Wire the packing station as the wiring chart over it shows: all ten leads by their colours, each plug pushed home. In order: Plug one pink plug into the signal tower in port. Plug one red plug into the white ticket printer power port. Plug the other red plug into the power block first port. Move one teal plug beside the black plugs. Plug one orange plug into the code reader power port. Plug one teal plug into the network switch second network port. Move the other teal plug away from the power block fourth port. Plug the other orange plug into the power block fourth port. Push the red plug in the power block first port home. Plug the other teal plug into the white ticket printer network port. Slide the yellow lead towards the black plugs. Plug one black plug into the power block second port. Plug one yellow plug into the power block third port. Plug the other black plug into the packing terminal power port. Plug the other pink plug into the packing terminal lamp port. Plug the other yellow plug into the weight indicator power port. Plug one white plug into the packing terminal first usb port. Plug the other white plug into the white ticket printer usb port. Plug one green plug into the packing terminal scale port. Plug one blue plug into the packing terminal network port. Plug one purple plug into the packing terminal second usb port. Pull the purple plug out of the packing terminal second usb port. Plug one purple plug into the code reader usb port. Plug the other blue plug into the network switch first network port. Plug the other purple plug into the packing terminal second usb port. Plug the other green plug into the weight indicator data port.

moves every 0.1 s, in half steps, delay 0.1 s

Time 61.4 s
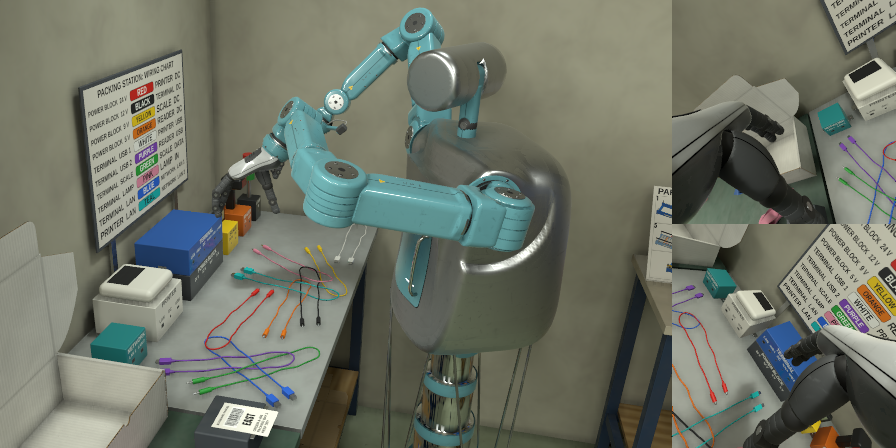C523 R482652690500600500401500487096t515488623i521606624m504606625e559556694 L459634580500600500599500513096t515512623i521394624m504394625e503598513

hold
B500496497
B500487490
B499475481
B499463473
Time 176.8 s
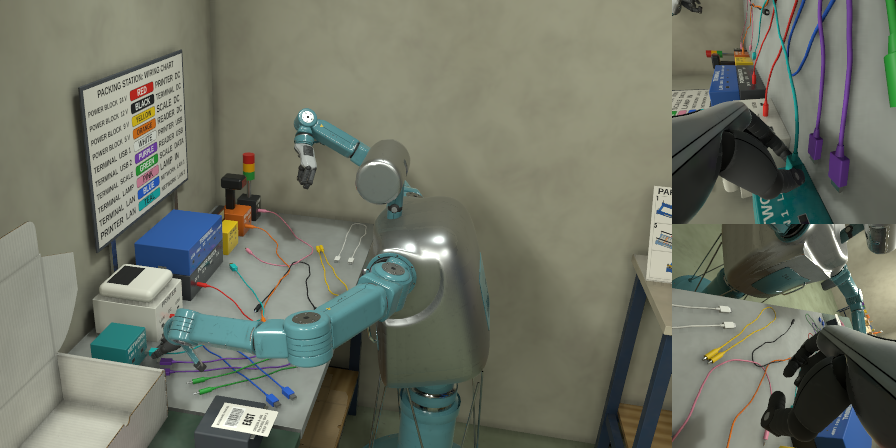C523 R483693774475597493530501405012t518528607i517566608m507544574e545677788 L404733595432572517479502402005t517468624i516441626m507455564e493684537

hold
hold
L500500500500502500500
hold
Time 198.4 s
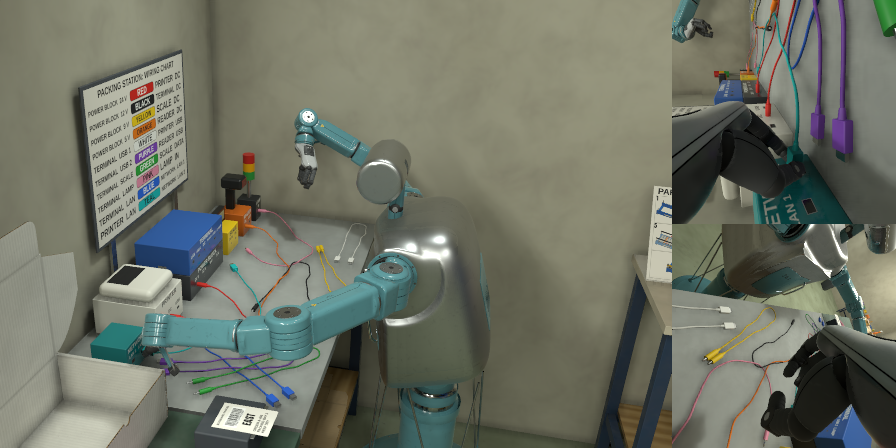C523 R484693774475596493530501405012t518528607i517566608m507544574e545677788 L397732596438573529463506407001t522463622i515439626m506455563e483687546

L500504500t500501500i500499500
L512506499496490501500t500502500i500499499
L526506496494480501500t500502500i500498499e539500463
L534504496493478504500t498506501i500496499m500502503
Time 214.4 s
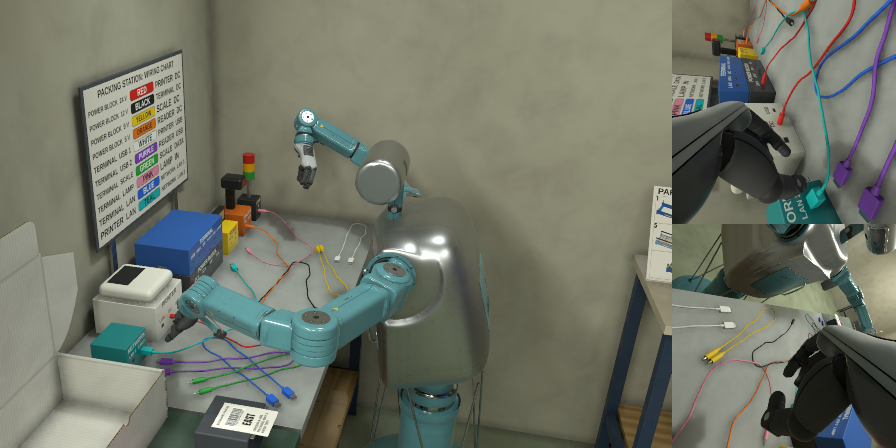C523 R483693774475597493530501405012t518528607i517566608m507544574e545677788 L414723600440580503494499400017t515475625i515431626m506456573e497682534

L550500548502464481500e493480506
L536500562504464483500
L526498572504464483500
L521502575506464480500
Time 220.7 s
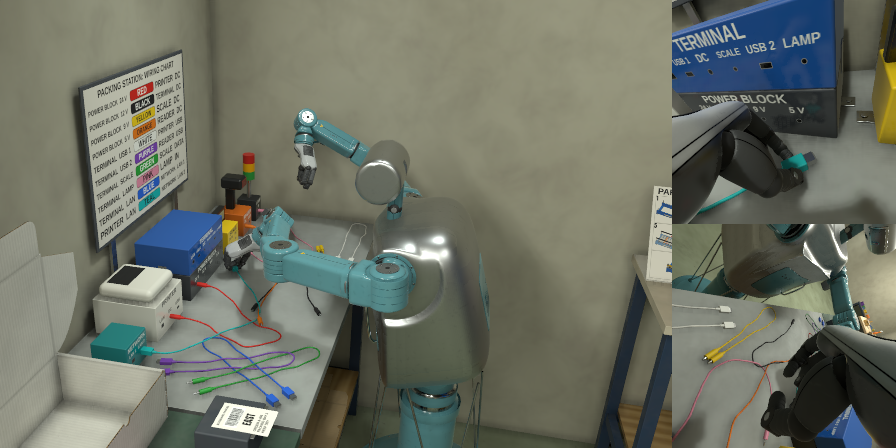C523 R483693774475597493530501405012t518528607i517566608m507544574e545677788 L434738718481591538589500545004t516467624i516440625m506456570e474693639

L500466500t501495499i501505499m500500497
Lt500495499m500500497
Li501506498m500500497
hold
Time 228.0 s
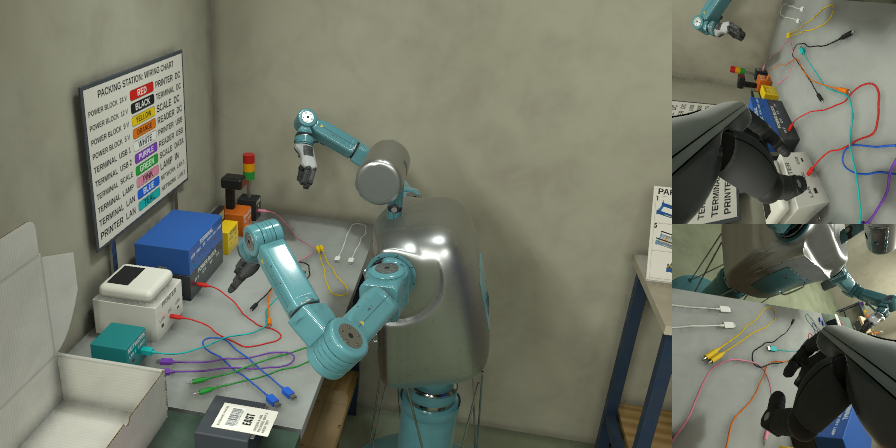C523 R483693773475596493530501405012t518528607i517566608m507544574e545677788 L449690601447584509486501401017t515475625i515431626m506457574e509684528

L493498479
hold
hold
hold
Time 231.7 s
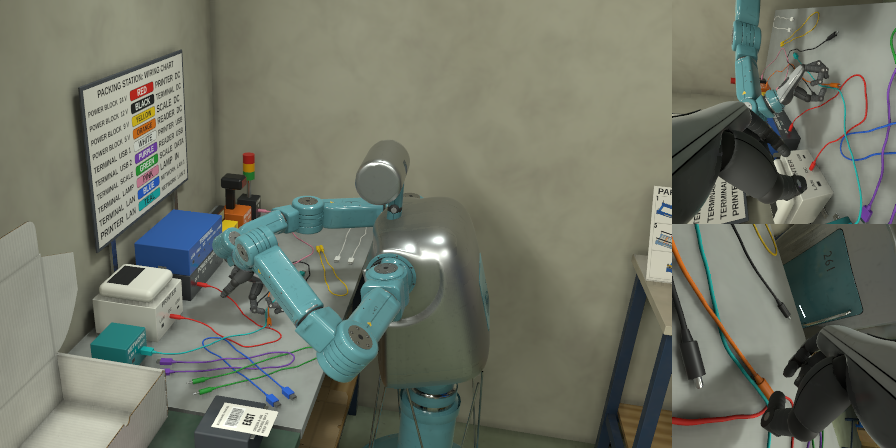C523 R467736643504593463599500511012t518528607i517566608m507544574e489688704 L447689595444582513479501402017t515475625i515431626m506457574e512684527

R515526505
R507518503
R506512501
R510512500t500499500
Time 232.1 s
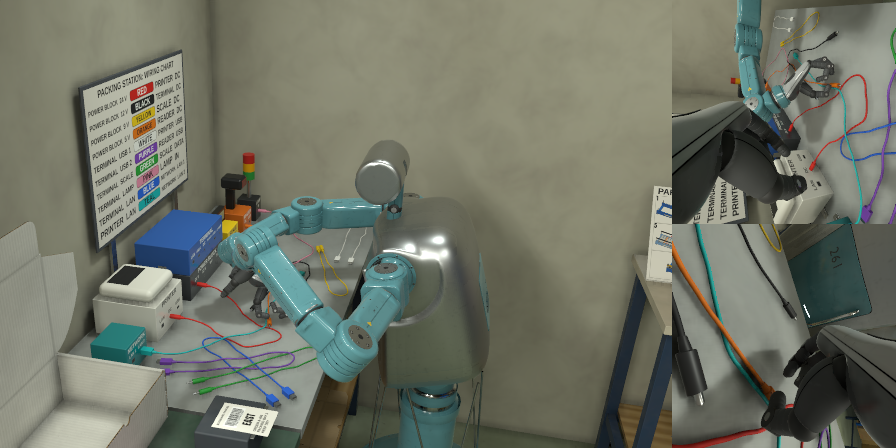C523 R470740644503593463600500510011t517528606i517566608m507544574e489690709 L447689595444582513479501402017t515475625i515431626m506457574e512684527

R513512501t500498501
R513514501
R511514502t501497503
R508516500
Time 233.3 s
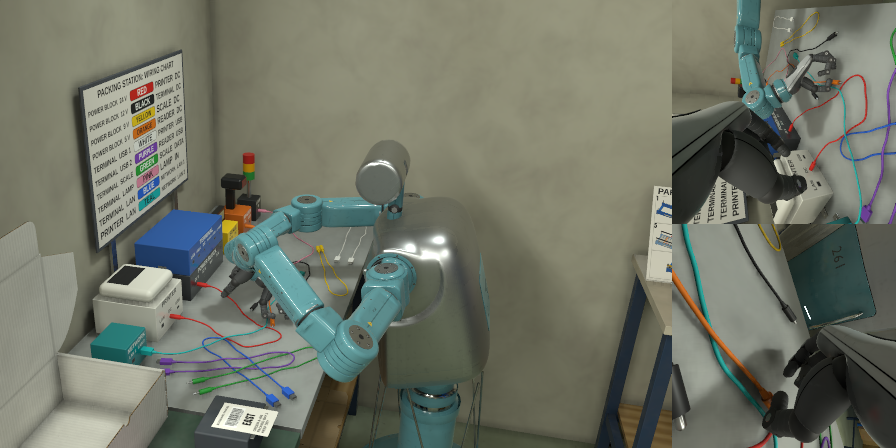C523 R474740644502593463600501510012t517528605i517566608m507544574e488690712 L447689595444582513479501402017t515475625i515431626m506457574e512684527

R513510501t504495506
R510504500
R500496500
R479492497499502496500t503497503
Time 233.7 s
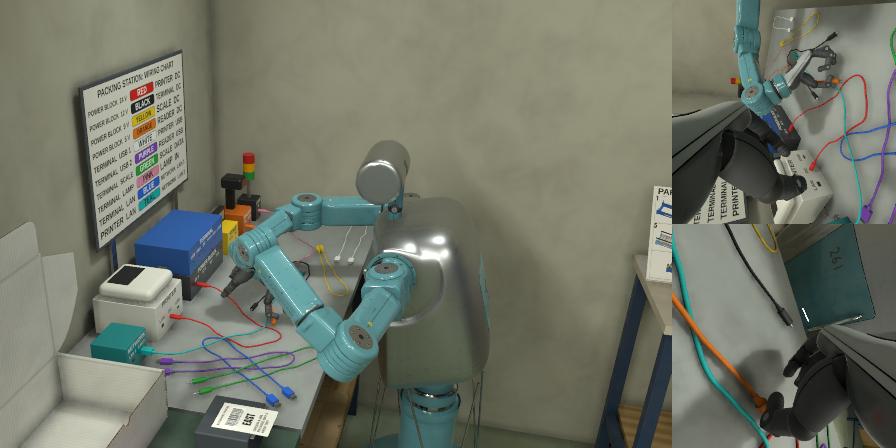C523 R476740644502593463600501510014t519526609i517566608m507544574e488690714 L447689595444582513479501402017t515475625i515431626m506457574e512684527

R466492495t502498501
R477494497500502498500t500500499
R491498498t499501499
Rt497503497
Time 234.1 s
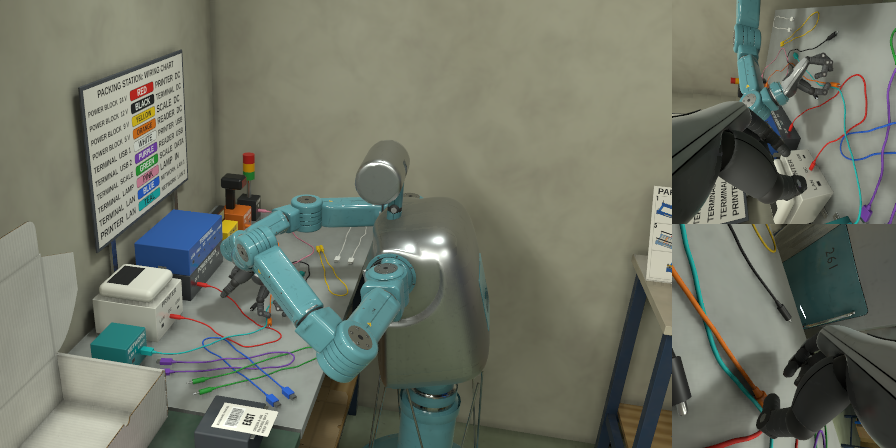C523 R472738644503593462600500508016t520524610i517566608m507544574e489689710 L447689595444582513479501402017t515475625i515431626m506457574e512684527

R500500500t497503497
R498500500
R490506500500504500500
R484512500500506500500
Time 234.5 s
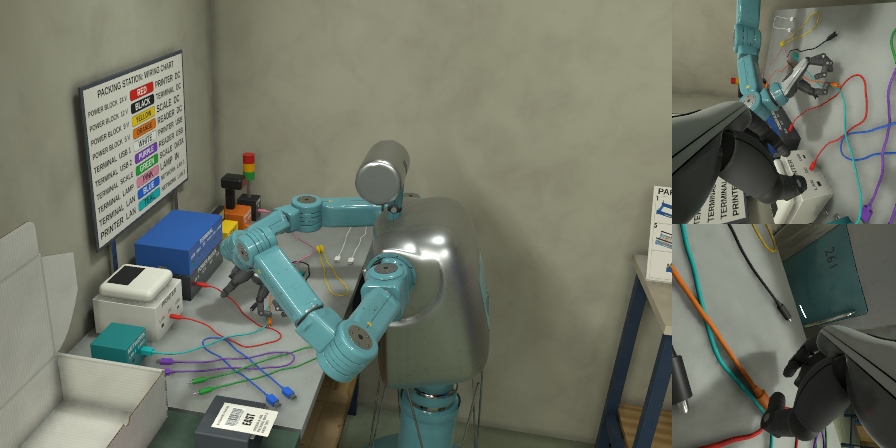C523 R471738643503593462600500508013t517527607i517566608m507544574e489689710 L447689595444582513479501402017t515475625i515431626m506457574e512684527

R486516501
R494514501
R500512500
R500512500
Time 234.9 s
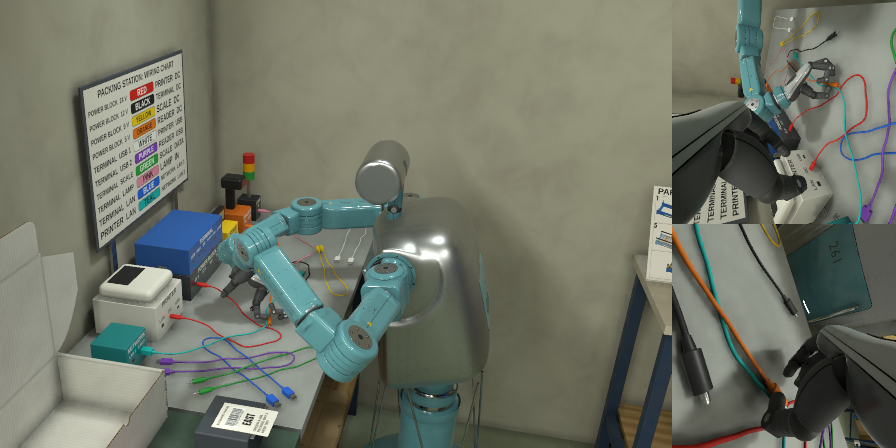C523 R469741644502593462600500506013t517527607i517566608m507544574e489691709 L447689595444582513479501402017t515475625i515431626m506457574e512684527

R500510500
R500506500
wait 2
Rt501504500i501495500
hold
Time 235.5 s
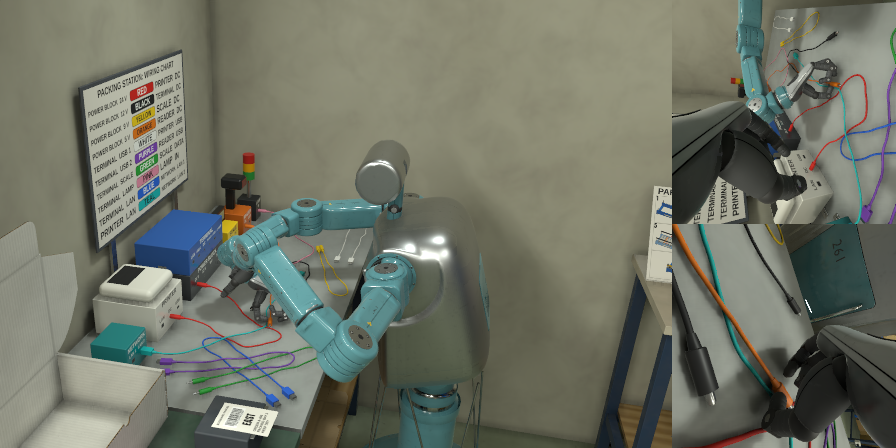C523 R469742644502593462600500506013t517527606i517566608m507544574e489692709 L447689595444582513479501402017t515475625i515431626m506457574e512684527

Ri501495500
Rt501503500i500495500
Ri500495500
Rt501503501i501495500
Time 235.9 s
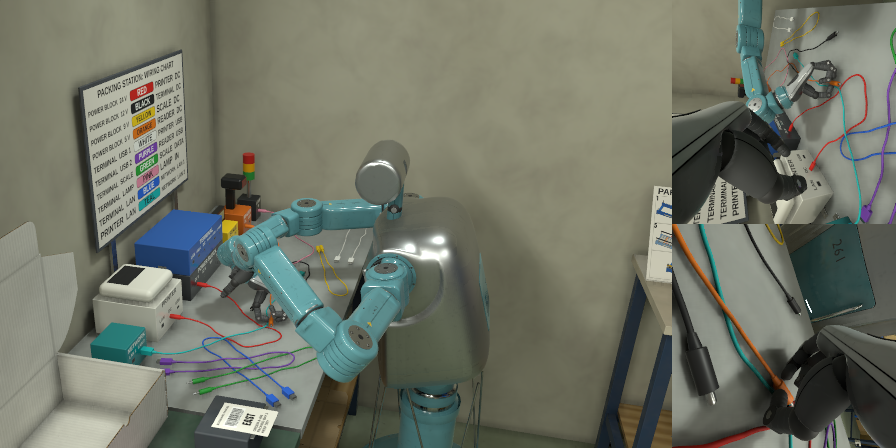C523 R469742644502593462600500506006t517531606i518560608m507544574e489692709 L447689595444582513479501402017t515475625i515431626m506457574e512684527

Rt501503501i501495500
Rt501504501i501495500
Rt501501500i500498499
Rt501505498i501494497m500500498
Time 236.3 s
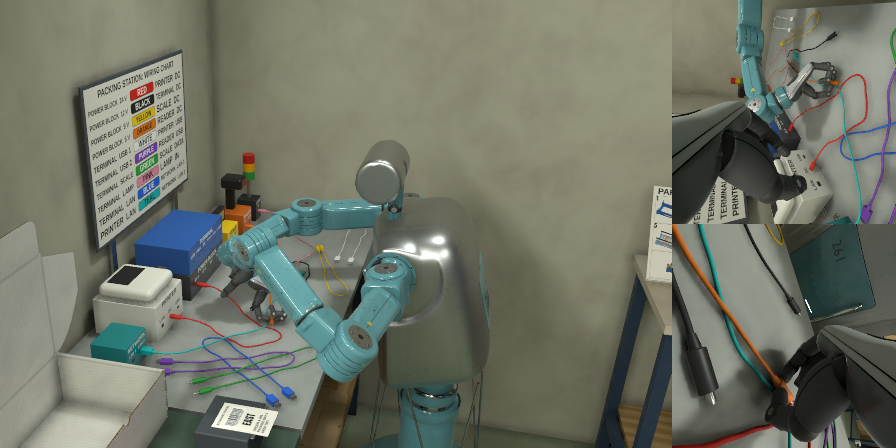C523 R469742644502593462600500506002t517533607i519556609m507544574e489692709 L447689595444582513479501402017t515475625i515431626m506457574e512684527

Rt501508496i501492495m500500497
Rm500500497
R502500498m500500497
R502494498t502508496m500500497
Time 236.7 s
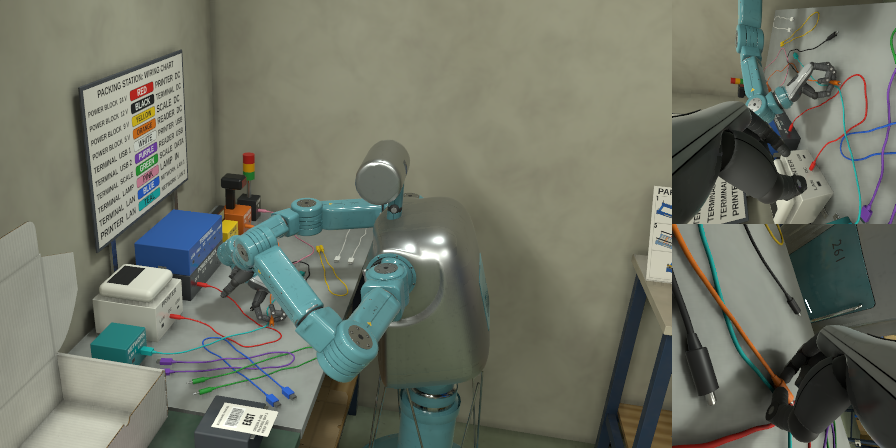C523 R469742644502593462600500506001t517533606i518556609m507544571e489692709 L447689595444582513479501402017t515475625i515431626m506457574e512684527

R502480500m500500497
R500464500t501506497i502493496m500500497
R500464500t500505498i501494497m500500497
R500480500m500500497
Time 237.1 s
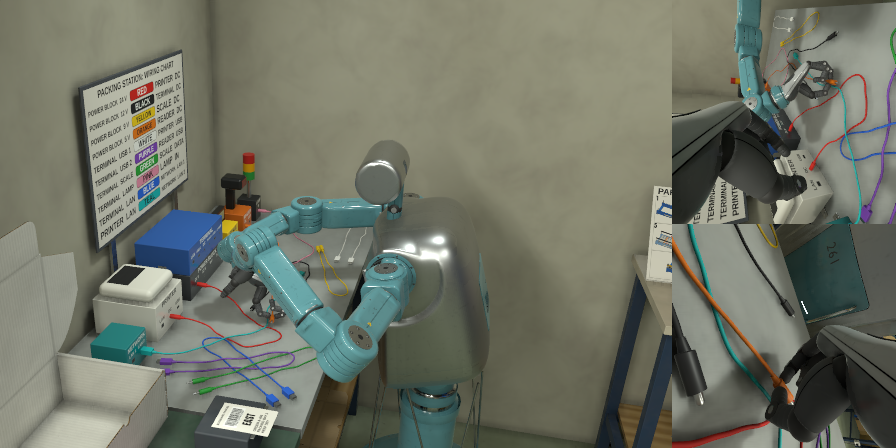C523 R469738644502593462600500506001t518533607i519556609m507544568e489690709 L447689595444582513479501402017t515475625i515431626m506457574e512684527

Rm500500497
Rm500501498 L500500500
hold
R510510500t501504498
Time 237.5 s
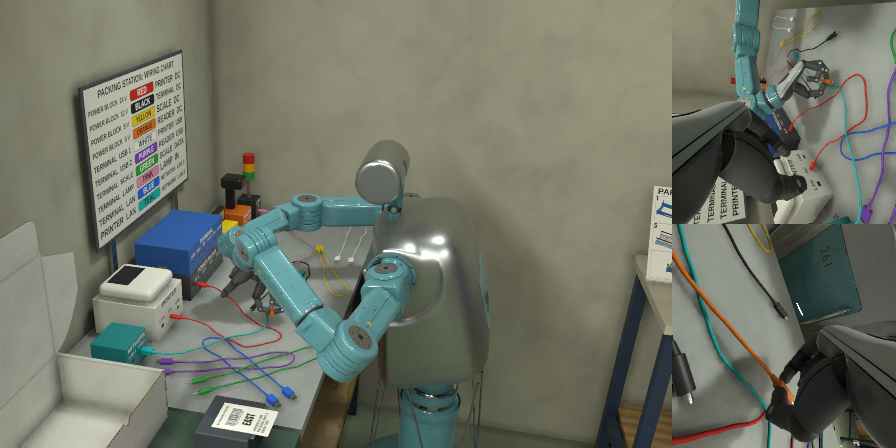C523 R469736644502593462600500506002t517533607i518556609m507544564e489688709 L447689595444582513479501402017t515475625i515431626m506457574e512684527

R527526502i501495497m500500501
R531534503t500503498m500499502
R518528500m500499503
R504520499i501496498
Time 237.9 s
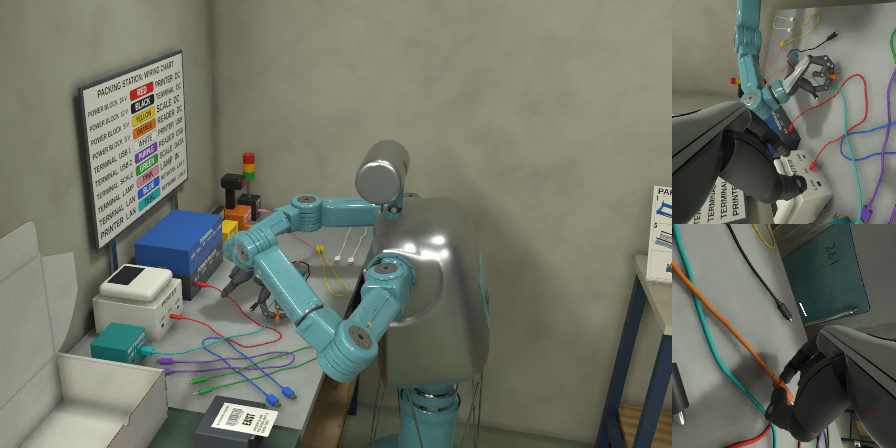C523 R473740644502593462600500506002t518533607i518556609m507544565e488691713 L447689595444582513479501402017t515475625i515431626m506457574e512684527

R500512500
R500508500m500500501
R500508500
hold
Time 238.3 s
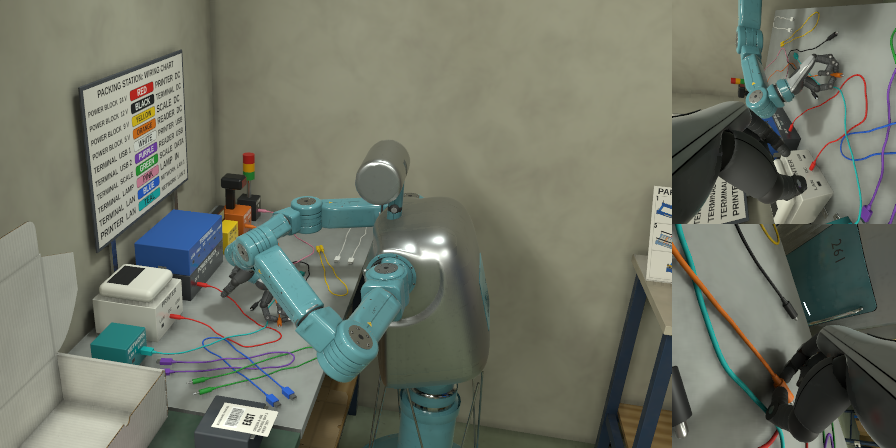C523 R474742644502593462600500506001t517534607i519556609m507544567e489692713 L447689595444582513479501402017t515475625i515431626m506457574e512684527

Ri501495498
R498508500
Rm500500499
hold
Rt501506498i501493497
R498506502t501508496i501491495m500501498
hold
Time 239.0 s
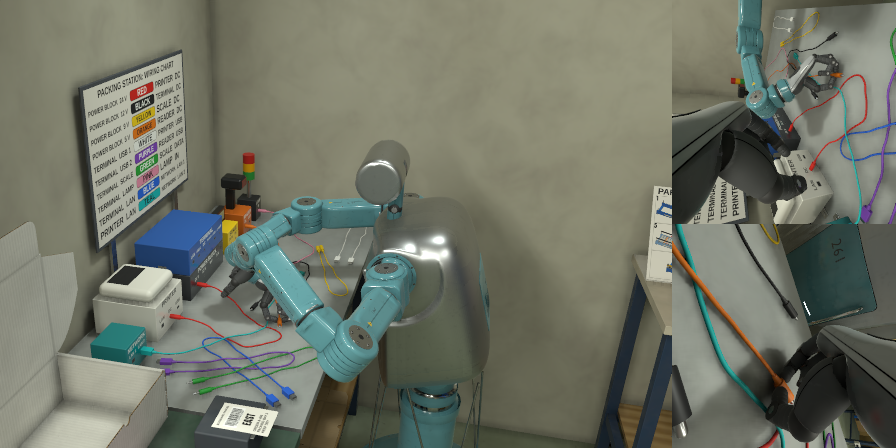C523 R474743644502593462600500506001t517534607i519556608m507544566e489692713 L447689595444582513479501402017t515475625i515431626m506457574e512684527

Rm500501498
R500502500m500500498
R500494500
R500480500
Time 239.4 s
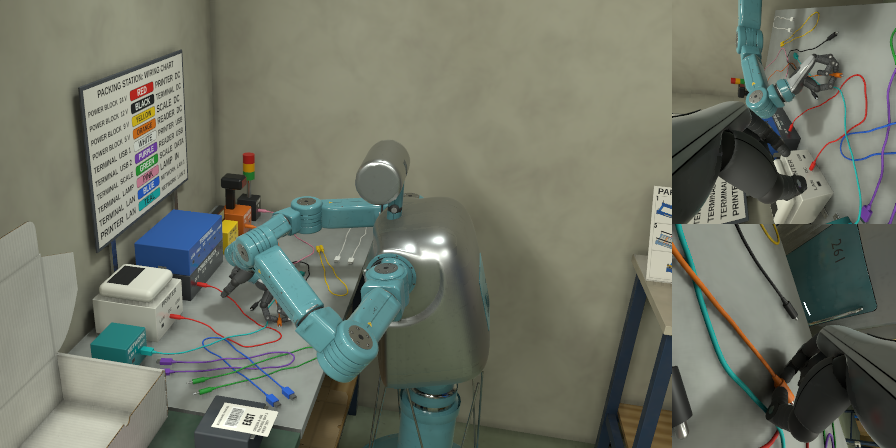C523 R474742644502593462600500506002t517534607i518556609m507545564e489692713 L447689595444582513479501402017t515475625i515431626m506457574e512684527

R500464500t501507497i502492496
R500464500t501505498i501494497
R500480500t501504498
Rm500500501
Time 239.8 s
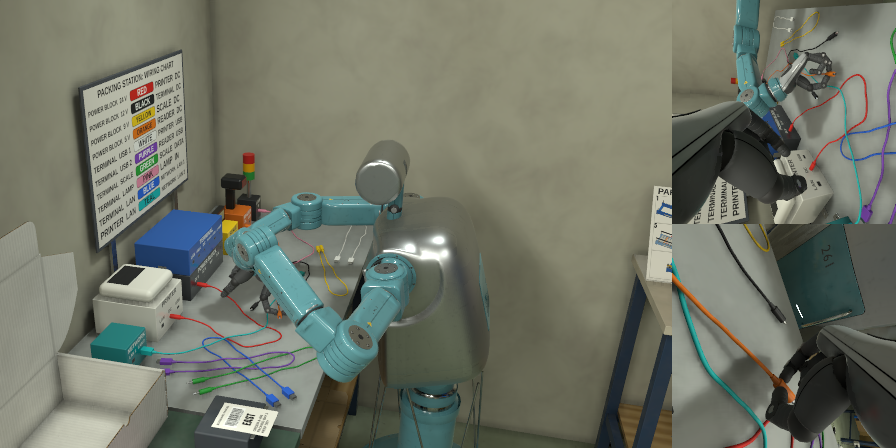C523 R474736644502593462600500506002t517534607i519556609m507545563e488689713 L447689595444582513479501402017t515475625i515431626m506457574e512684527

Ri501495497
Rt500504498m500500502
R498496502500502500500
R495490507500508500500
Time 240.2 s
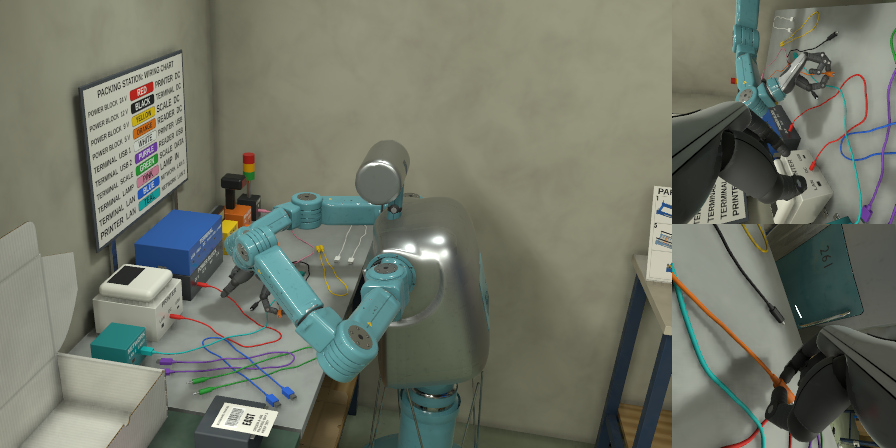C523 R474736644502593462600500506002t518533607i518556609m507545565e488689713 L447689595444582513479501402017t515475625i515431626m506457574e512684527

R491482516502516500500
R486478528502526500500
R480482537502532502500
R474488547502536500500
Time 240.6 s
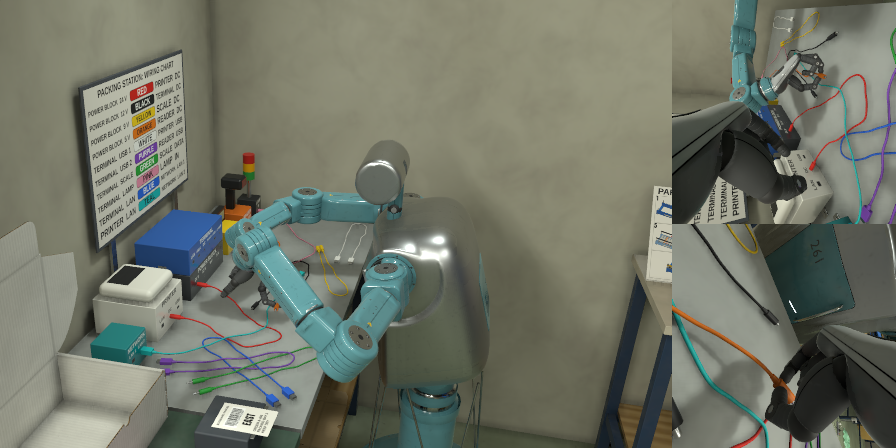C523 R471732648497593464600500491001t518534607i518556609m507545565e488687719 L447689595444582513479501402017t515475625i515431626m506457574e512684527

R471494552502538500500
R469498554504538499500
R469500554503538497500i501494497
R469500554502538498500m500500499
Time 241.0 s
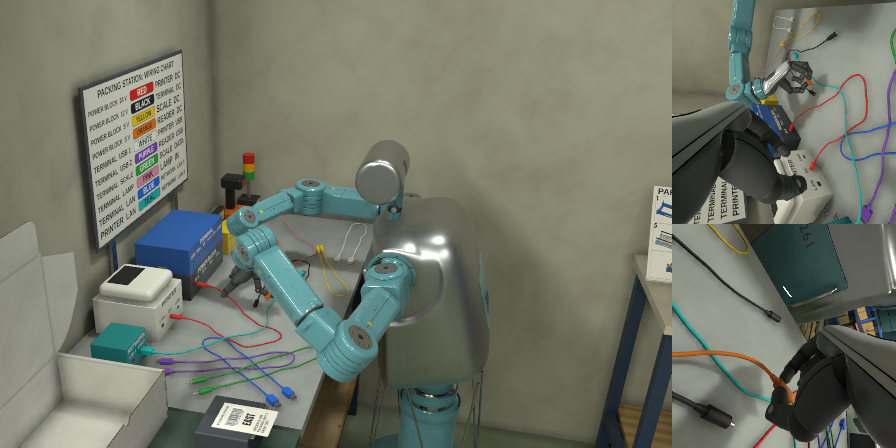C523 R465731659487594468593500464001t518534607i519556609m507545565e490685732 L447689595444582513479501402017t515475625i515431626m506457574e512684527

R469500554502538500500t500505498
R471500554502538500500
R471500554502536498500m500500499
R469500556502536498500t500505497
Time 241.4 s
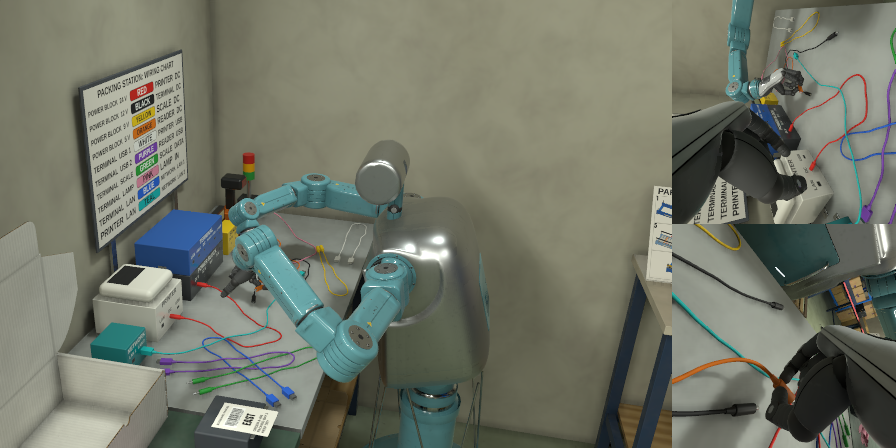C523 R458731671480594474580500439001t517534607i519555609m507545564e494685744 L447689595444582513479501402017t515475625i515431626m506457574e512684527

R469500554503538497500
R469500554503538497500
R469500554502538500500i501493496m500501499e523486538
R469500556502538500500
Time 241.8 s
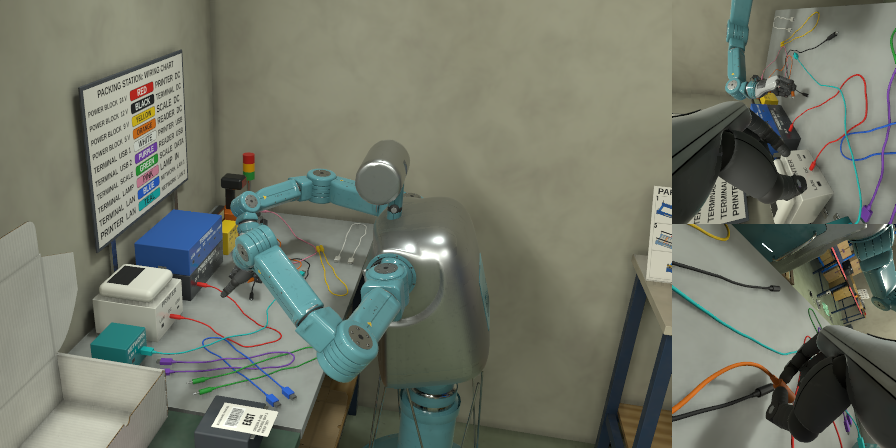C523 R450731684475595483557500418001t517534607i518555609m507545563e500683755 L447689595444582513479501402017t515475625i515431626m506457574e512684527

R471498556502538498500
R471500554502538498500
R469500554502538498500
R469500554502538498500
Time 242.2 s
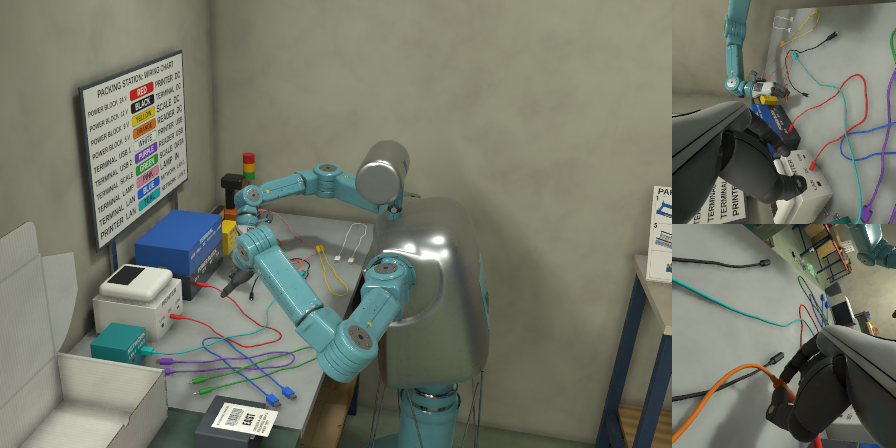C523 R445731694473596490535500407002t517534607i518556609m507546563e503681760 L447689595444582513479501402017t515475625i515431626m506457574e512684527

R469500554500538498500
R471500554500538498500
R471500556502538498500
R469500556502538498500t500504498i501495497m500499501
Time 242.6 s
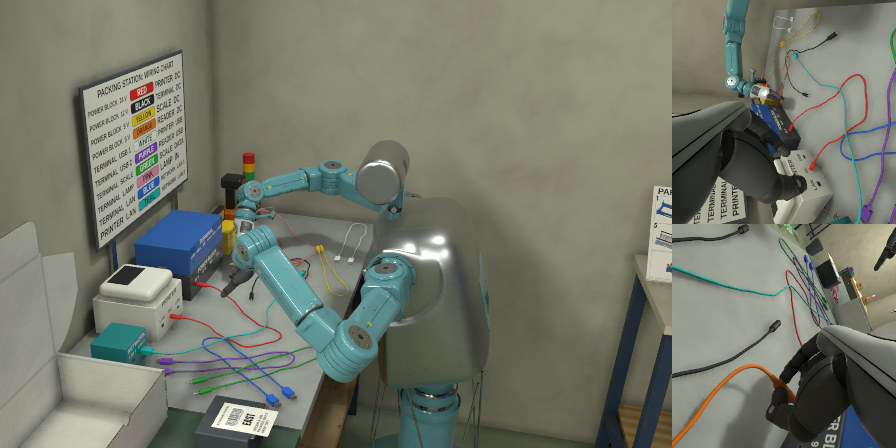C523 R438731708474596499505500400002t517534607i518556609m507546563e508680766 L447689595444582513479501402017t515475625i515431626m506457574e512684527

R468504550500536498500
R469512546500532498500m500499502
R473518535500522500500
R478520521500512500500
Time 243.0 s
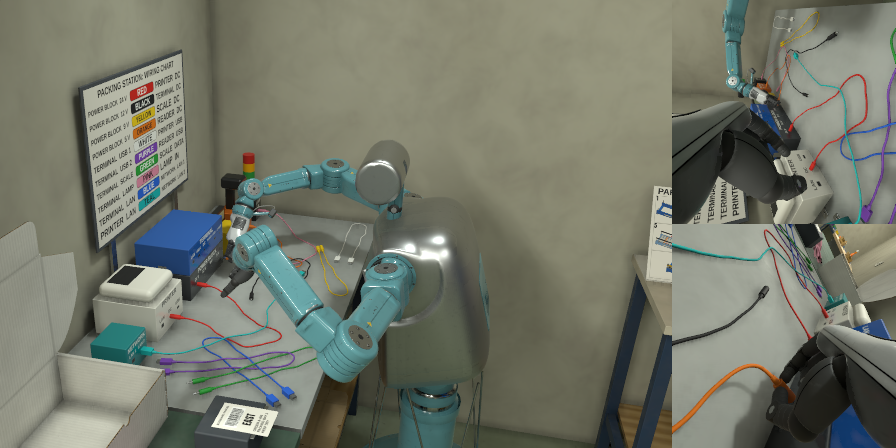C523 R432733717475597504483500401001t517534607i518556609m507544564e510680767 L447689595444582513479501402017t515475625i515431626m506457574e512684527

R486516509500506500500
hold
hold
hold
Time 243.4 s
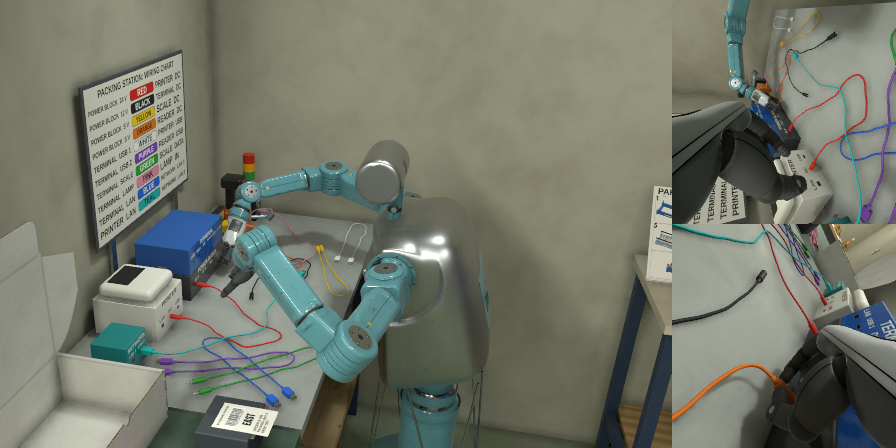C523 R429736719475597505479500402001t517534607i518556609m507544565e509681767 L447689595444582513479501402017t515475625i515431626m506457574e512684527

hold
R497502503
R493504506
R493504504
R494502501
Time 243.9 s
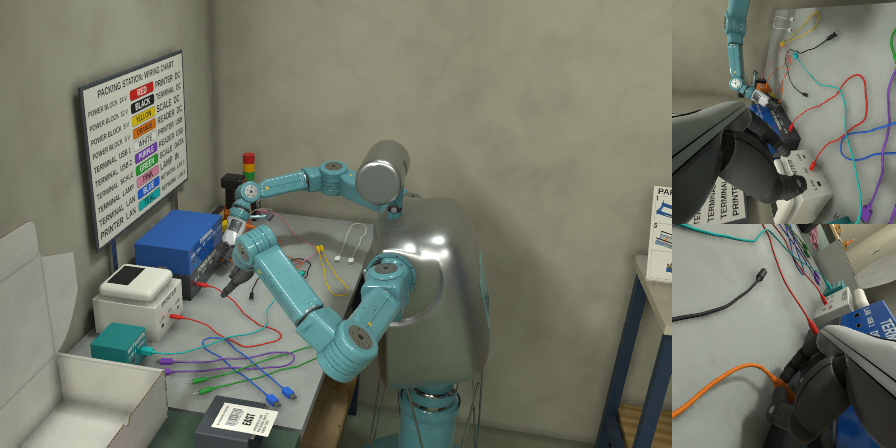C523 R429736720475597505479500402001t517534607i518556609m507544565e508682766 L447689595444582513479501402017t515475625i515431626m506457574e512684527

R496500501
R494500501
R494498499500504502500
R494498499501506506500
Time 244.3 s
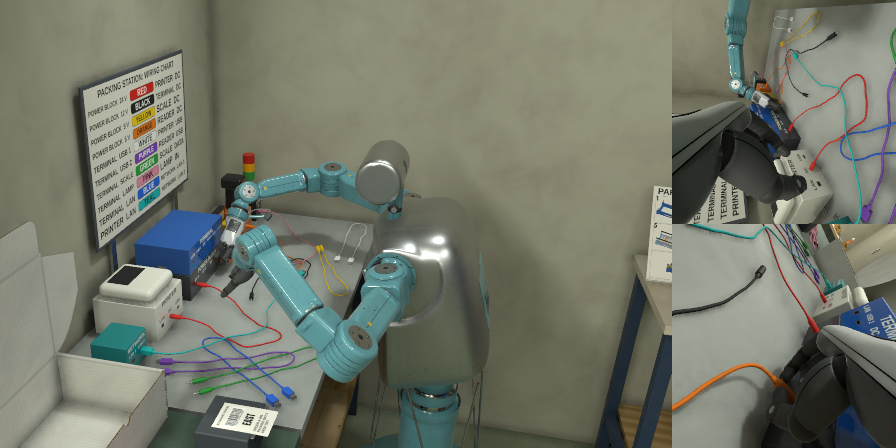C523 R428736720475597505480500402001t517534607i518556609m507544565e508682765 L447689595444582513479501402017t515475625i515431626m506457574e512684527

R494498501i501494497
Rt500505498i501493496
Rt500506497m500501499
Ri502492495
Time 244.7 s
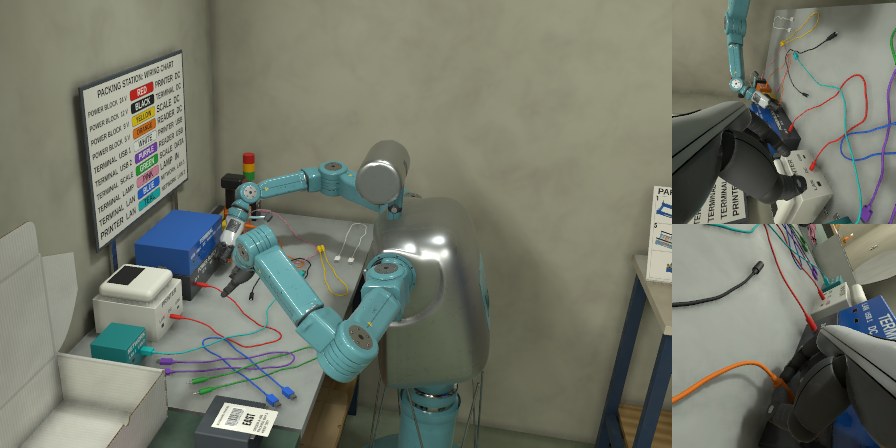C523 R427736720473596506477500403001t517534607i518556609m507544565e508682766 L447689595444582513479501402017t515475625i515431626m506457574e512684527

Rt500509495i502489493
R495498503501498506500t502516491i504483489m500499501
R491498504505496511500t503522486i505478483m500499500
R487498505503496514500t502523485
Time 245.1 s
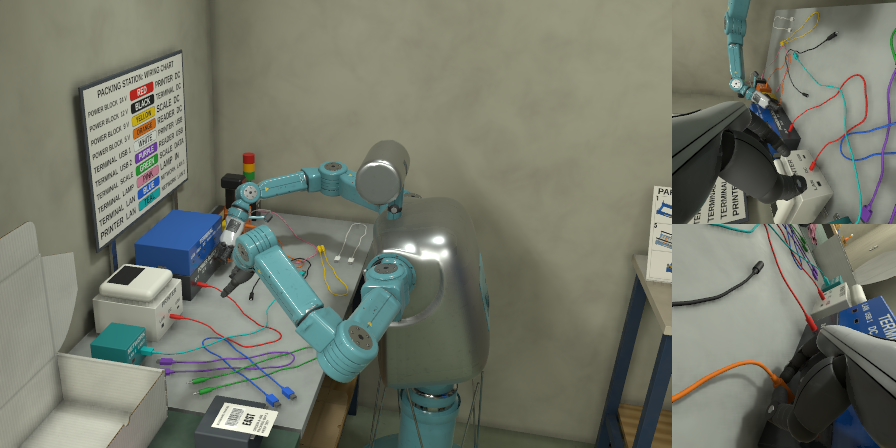C523 R427736720472596506478500403002t518534607i518556609m507545564e508682766 L447689595444582513479501402017t515475625i515431626m506457574e512684527

R485498507503496514500t502523485m500501499
R486498509503494514500
R484498510503494514500
R482498510500496508500
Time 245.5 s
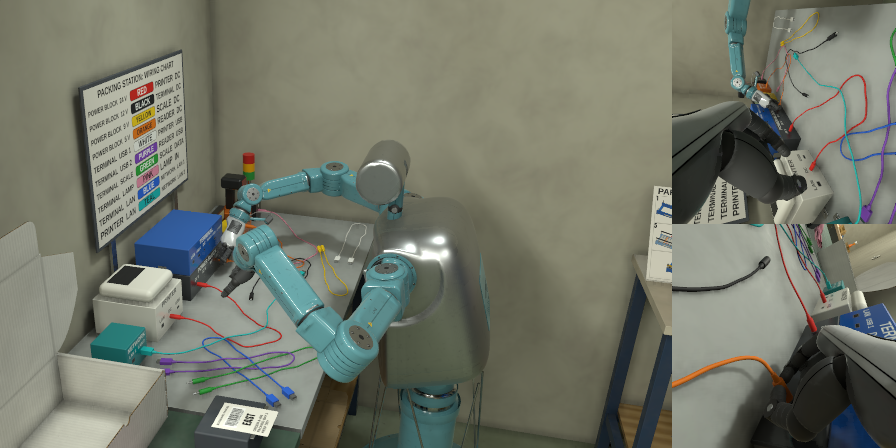C523 R425736720464593507482501402001t520534607i519555609m507545563e509682767 L447689595444582513479501402017t515475625i515431626m506457574e512684527

R480496511499496504500
hold
hold
hold
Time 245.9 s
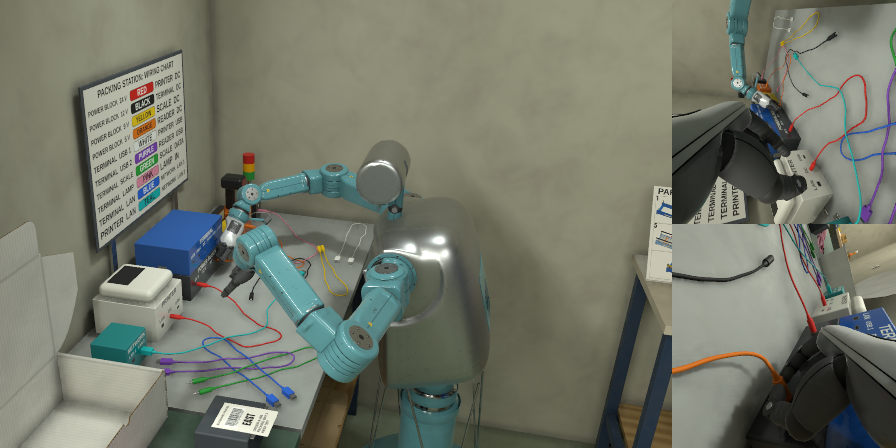C523 R424736720461592506486500401001t521534607i519555609m507545563e509684767 L447689595444582513479501402017t515475625i515431626m506457574e512684527

R489498505t499512494i502488493
R492500502t500501500i500499500
R496500501t500499500i500501500
R500498500t499498500i499502500
R504490499t499497500i499502500
